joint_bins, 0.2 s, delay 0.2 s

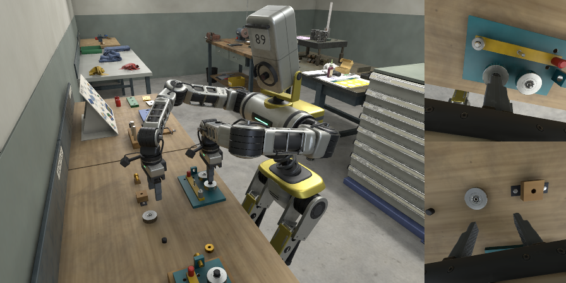R joints 105 13 -112 73 -70 77 -125, 515 -53 83, 0 0 -100, 0 -100 0, 64. L joints 105 4 -104 110 100 -74 95, 297 -51 67, 0 0 -100, -13 -99 0, 0. Torso joints 380. Base. Camera 745 778 690, -43 -78 -44, -87 49 0

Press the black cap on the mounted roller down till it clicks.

128 128 128 128 128 128 128 149 128 128 128 128 128 128 128 0 127 128 128 128
